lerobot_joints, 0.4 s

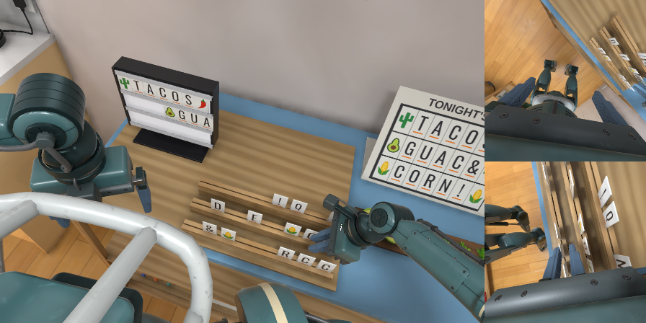R joints 48 124 -71 128 126 -49 -69, 258 -409 126, 24 39 -89, 85 -53 0, 16. L joints 131 15 -83 100 -48 98 -89, 288 -7 380, 0 0 -100, 0 -100 0, 110. Torso joints 419. Base. Camera 15 -125 832, 57 -19 -80, -24 -97 7
{"right_j1.pos": 48.4, "right_j2.pos": 123.8, "right_j3.pos": -71.2, "right_j4.pos": 127.5, "right_j5.pos": 126.4, "right_j6.pos": -49.5, "right_j7.pos": -68.7, "right_grip.pos": 15, "left_j1.pos": 130.7, "left_j2.pos": 14.8, "left_j3.pos": -83.4, "left_j4.pos": 100.5, "left_j5.pos": -47.7, "left_j6.pos": 97.6, "left_j7.pos": -88.8, "left_grip.pos": 100, "t1.pos": 418.5, "forward.pos": 0.0, "left.pos": 0.0, "turn_left.pos": 0.0}

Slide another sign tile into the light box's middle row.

{"right_j1.pos": 49.4, "right_j2.pos": 126.1, "right_j3.pos": -76.2, "right_j4.pos": 128.3, "right_j5.pos": 126.8, "right_j6.pos": -48.1, "right_j7.pos": -73.1, "right_grip.pos": 15, "left_j1.pos": 130.7, "left_j2.pos": 14.8, "left_j3.pos": -83.4, "left_j4.pos": 100.5, "left_j5.pos": -47.8, "left_j6.pos": 97.6, "left_j7.pos": -88.8, "left_grip.pos": 100, "t1.pos": 418.5, "forward.pos": 0.0, "left.pos": 0.0, "turn_left.pos": 0.0}
